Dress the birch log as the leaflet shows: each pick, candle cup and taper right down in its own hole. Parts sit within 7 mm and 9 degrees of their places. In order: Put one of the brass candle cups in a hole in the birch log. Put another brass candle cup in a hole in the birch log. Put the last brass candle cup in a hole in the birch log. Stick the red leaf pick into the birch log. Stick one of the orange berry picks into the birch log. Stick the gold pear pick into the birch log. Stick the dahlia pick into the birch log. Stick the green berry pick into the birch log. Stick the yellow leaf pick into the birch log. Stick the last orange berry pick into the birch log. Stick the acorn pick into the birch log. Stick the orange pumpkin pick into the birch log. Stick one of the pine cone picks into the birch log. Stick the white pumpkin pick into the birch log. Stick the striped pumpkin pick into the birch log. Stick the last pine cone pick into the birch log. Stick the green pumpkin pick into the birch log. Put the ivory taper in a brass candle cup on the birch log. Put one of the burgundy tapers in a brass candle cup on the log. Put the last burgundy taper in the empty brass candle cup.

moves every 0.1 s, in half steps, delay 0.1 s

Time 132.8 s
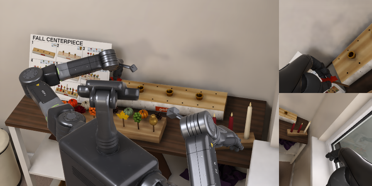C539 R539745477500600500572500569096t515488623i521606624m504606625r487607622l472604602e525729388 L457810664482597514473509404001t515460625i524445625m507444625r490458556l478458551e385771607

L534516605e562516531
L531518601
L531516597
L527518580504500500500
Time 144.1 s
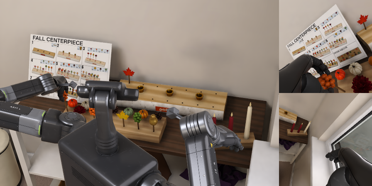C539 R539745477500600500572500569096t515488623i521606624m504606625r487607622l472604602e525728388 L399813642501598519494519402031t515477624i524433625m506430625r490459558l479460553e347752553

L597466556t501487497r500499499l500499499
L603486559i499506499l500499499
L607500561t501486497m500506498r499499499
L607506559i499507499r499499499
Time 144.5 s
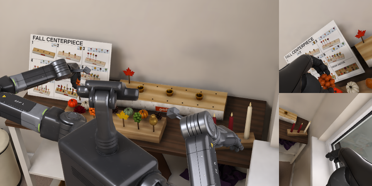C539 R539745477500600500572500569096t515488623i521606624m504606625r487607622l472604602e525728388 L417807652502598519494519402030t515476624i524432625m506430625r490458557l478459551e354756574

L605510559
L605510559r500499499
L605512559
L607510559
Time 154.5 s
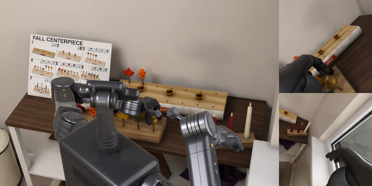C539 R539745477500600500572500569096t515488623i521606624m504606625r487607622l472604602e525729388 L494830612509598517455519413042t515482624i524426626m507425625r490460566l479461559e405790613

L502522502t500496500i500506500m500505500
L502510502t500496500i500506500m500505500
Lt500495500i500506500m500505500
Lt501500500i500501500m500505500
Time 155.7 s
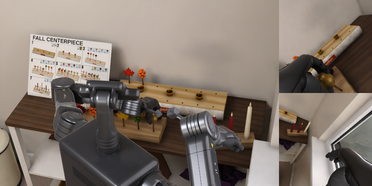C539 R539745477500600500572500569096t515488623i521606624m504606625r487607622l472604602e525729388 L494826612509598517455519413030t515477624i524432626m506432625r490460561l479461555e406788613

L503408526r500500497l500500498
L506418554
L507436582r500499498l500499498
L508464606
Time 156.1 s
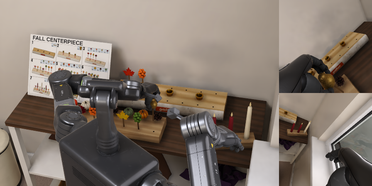C539 R539746477500600500572500569096t515488623i521606624m504606625r487607622l472604602e525729388 L495811620508598517455519413030t515477624i524432626m506432625r490460558l479460553e405781614

L509486614
L509504616r500499499l500499499
L509512616
L509516616
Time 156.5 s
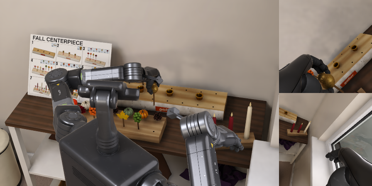C539 R539745477500600500572500569096t515488623i521606624m504606625r487607622l472604602e525729388 L497810642508598516455518413030t515477624i524432626m506432625r490459557l478459552e403780614

L509518616r499499499l500499499e510500503
L509518616
L511518614
L510518608
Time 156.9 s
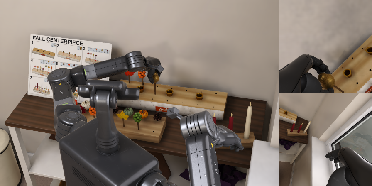C539 R539745477500600500572500569096t515488623i521606624m504606625r487607622l472604602e525728388 L499814666508598516455518413030t515477624i524432626m506432625r490458556l478458551e407780615

L509516604
L508518586
L507518566
L505518542
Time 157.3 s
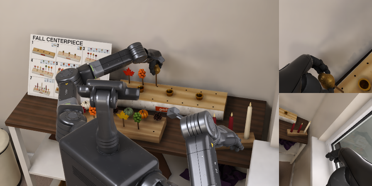C539 R539745477500600500572500569096t515488623i521606624m504606625r487607622l472604602e525729388 L500816681508598516455518413030t515477624i524432626m506432625r490458556l478458551e414782616

L505516524
hold
L500504502502500500500
hold
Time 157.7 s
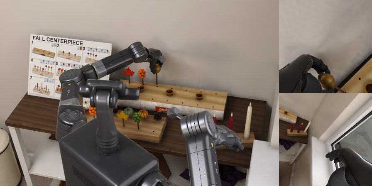C539 R539745477500600500572500569096t515488623i521606624m504606625r487607622l472604602e525728388 L500819684509598517455519413030t515477624i524432626m506432625r490458556l478458551e416783616

L500500500
L502500500
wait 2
L502500498
hold
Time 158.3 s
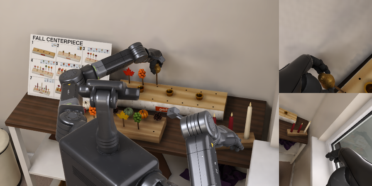C539 R539745477500600500572500569096t515488623i521606624m504606625r487607622l472604602e525728388 L500819684509598517455519413030t515477624i524432626m506432625r490458556l478458551e416783616

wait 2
L502498500
hold
L504500500
L504504500
L502508500
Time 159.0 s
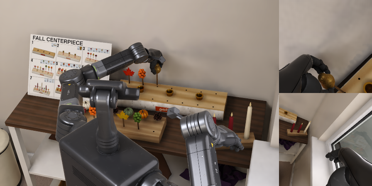C539 R539745477500600500572500569096t515488623i521606624m504606625r487607622l472604602e525728388 L501819684509598517455519413030t515477624i524432626m506432625r490458556l478458551e416783616

L502510500
L500510500
L502510500
L500512500
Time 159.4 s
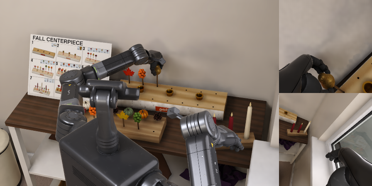C539 R539745477500600500572500569096t515488623i521606624m504606625r487607622l472604602e525728388 L501822684509598517455519413030t515477624i524432626m506432625r490458556l478458551e416784616

L500512500
L500512500
L500510500t501486497i498510498m501505499r500499499
L500512500
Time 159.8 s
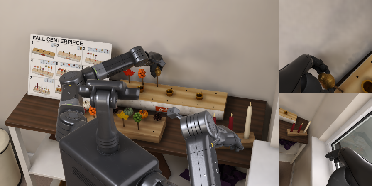C539 R539745477500600500572500569096t515488623i521606624m504606625r487607622l472604602e525728388 L500824684509598517455519413030t514477624i524432626m507432625r490457556l478458551e416785616

L498512502
L498510502
L500510500
L500510500
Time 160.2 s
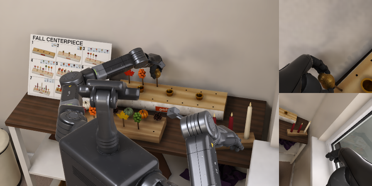C539 R539745477500600500572500569096t515488623i521606624m504606625r487607622l472604602e525728388 L500826684509598517455519413030t514477624i524433626m507432625r490457556l478458551e416786616

L500512500
L500512500
L502512500
L502510500e502496502
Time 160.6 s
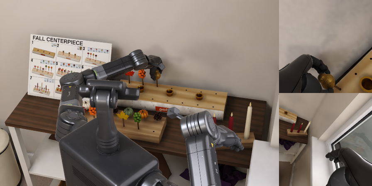C539 R539745477500600500572500569096t515488623i521606624m504606625r487607622l472604602e525728388 L500828684509598517455519413030t514477624i524433626m507432625r490457556l478458551e416787615

L502506500
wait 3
L500500500
hold
L498500500
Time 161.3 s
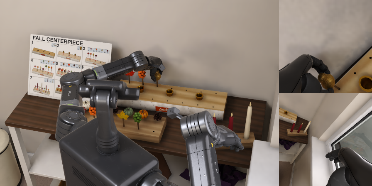C539 R539745477500600500572500569096t515488623i521606624m504606625r487607622l472604602e525728388 L500829684509598517455519413030t514477624i524433626m507432625r490457556l478458551e416786616

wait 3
Lt501493499i499505499m500503499
Lt501500500i500501500m500501500
Lt500501500i500499500m500499500
Lt500501500i500498500m500498500
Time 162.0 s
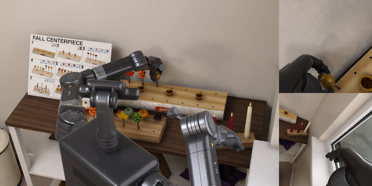C539 R539745477500600500572500569096t515488623i521606624m504606625r487607622l472604602e525728388 L500829684509598517455519413034t515479625i524431626m507430625r490457556l478458551e416786616

Lt500502500i500498500m500497500
Lt500503500i500497500m500497500
Lt500508500i500490499m500492500r500501504l500502503
Lt500512500i500486499m500487500r500501503l500501503
Lt500513500i500485500m499485500r500502507l501502506
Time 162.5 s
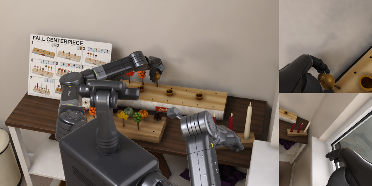C539 R539745477500600500572500569096t515488623i521606624m504606625r487607622l472604602e525728388 L500829684509598517455519413045t514484625i524424626m507424626r490458558l478459552e416786616

Lt501508500r500501504l501501503
Li500496500
Lr500500502l500500502
Lr500500502
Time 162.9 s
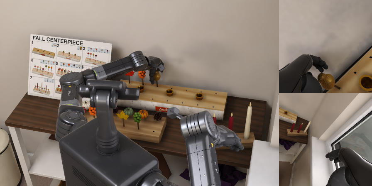C539 R539745477500600500572500569096t515488623i521606624m504606625r487607622l472604602e525728388 L500829684509598517455519413068t515495625i524412626m506412625r490459564l478460557e416786616

Lr500500502
L502492500r500500502l500500502
L502480500
L500462500
L500442500l501501501
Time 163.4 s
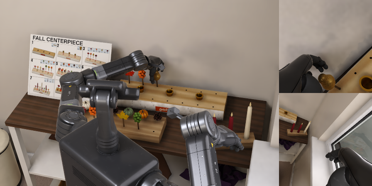C539 R539745477500600500572500569096t515488623i521606624m504606625r487607622l472604602e525728388 L500827684509598517455519413068t515495625i524412626m506412625r490459565l478460559e416785616

L481438488
L446452468498496500500
L412474449496494502500
L397492441496492502500
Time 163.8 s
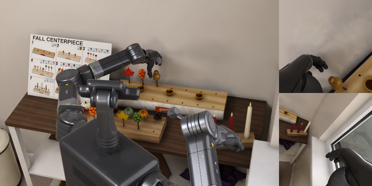C539 R539746477500600500572500569096t515488623i521606624m504606625r487607622l472604602e525728388 L491817679508598517457519412068t515494625i524412626m506412625r490459566l479461560e406781615

L392502437494492503500
L392506437494492501500
L395506439494494501500
L397508439494494503500
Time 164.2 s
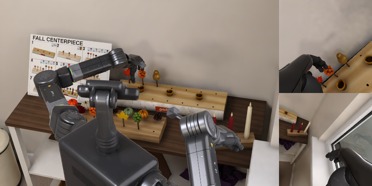C539 R539745477500600500572500569096t515488623i521606624m504606625r487607622l472604602e525728388 L473817669507599515461517410068t515494625i524412626m506412625r490459566l479461560e385776607

L397508439494494503500
L395506439494492503500
L395506439494492501500e417442421
L395506439494492501500e424442414
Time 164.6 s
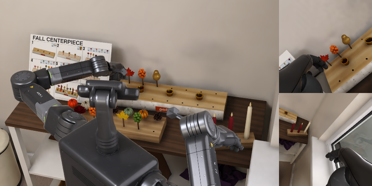C539 R539745477500600500572500569096t515488623i521606624m504606625r487607622l472604602e525728388 L452819658505599513465514407068t515494625i524412626m506412625r490459566l479461560e367766594

L395506439494492503500e429446407
L395504439496492502500e441442402
L399508439496492502500e449444399
L401512441494494503500
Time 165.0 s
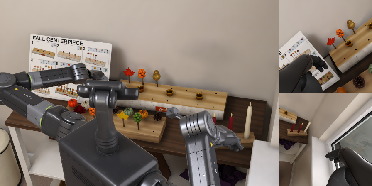C539 R539745477500600500572500569096t515488623i521606624m504606625r487607622l472604602e525728388 L431820646504599511470512405068t515494625i524412626m506412625r490459566l479461560e355755576

L414518449494494501500
L429530460
L453536473498496500500
L476534485
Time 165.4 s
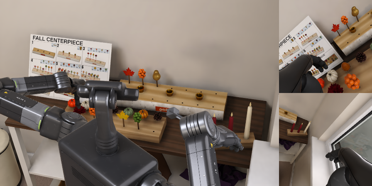C539 R539745477500600500572500569096t515488623i521606624m504606625r487607622l472604602e525728388 L414825637503600509473509404068t515494625i524412626m506412625r490459566l479461560e350749563

L491524495
hold
hold
hold
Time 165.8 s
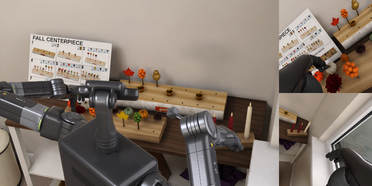C539 R539745477500600500572500569096t515488623i521606624m504606625r487607622l472604602e525728388 L412828636503600509474509404068t515494625i524412626m506412625r490459566l479461560e350750562

hold
hold
L504498502
hold
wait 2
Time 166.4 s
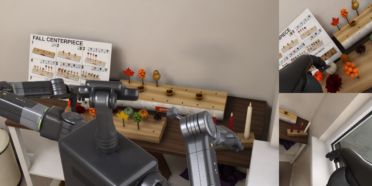C539 R539745477500600500572500569096t515488623i521606624m504606625r487607622l472604602e525728388 L412828636503600508474509404068t515494625i524412626m506412625r490459566l479461560e350750562

L502512500t500498500i500502500m500503500
L502524500498500502500t500496500i500504500m500505500
L504530502i500504500m500505500
L504528502t500496500i500504500m500505500
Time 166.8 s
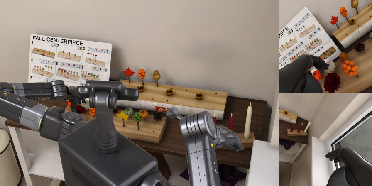C539 R539745477500600500572500569096t515488623i521606624m504606625r487607622l472604602e525728388 L413833636502600508474508404060t515491625i524416626m506417626r490459566l479461560e350751564

L502522502t500496500i500505500m500505500
L502514500i500505500m500505500
L502506500t499496500i500505500m500505500
Lt499496500i499500500m500501500
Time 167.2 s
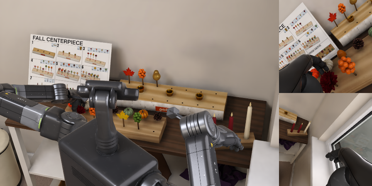C539 R539745477500600500572500569096t515488623i521606624m504606625r487607622l472604602e525728388 L413835636502600508474508404053t515488625i524420626m506421626r490459566l479461560e351753566

Lt500501500
Lt500497499i500503499m500503499l500500499
Lt501493499i500506499m500506498r500500498l500500498
L502498500t501489499i500507500m500507499r500500497l501500497
L502488500
L502474500t500490499r500500497l501499497
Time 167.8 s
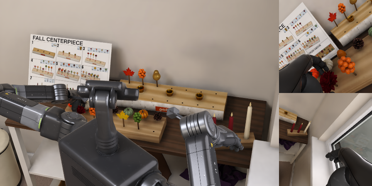C539 R539745477500600500572500569096t515488623i521606624m504606625r487607622l472604602e525728388 L413835636502600508474508404050t515486624i524420626m506421625r490460563l479461557e351753565

L502452500i499506499r500500497
L506432499l500500498e497472474
L517412504r500500497l500500498
L534400512
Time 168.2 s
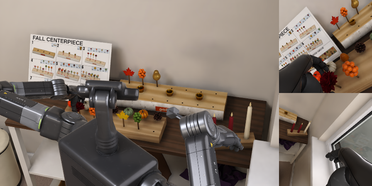C539 R539745477500600500572500569096t515488623i521606624m504606625r487607622l472604602e525728388 L413826636502600508474508404050t515486624i524421625m506422625r490460560l479461555e350748562

L561412527r500499497l500499498
L587432539
L606462547
L614480552r500499499l500499499
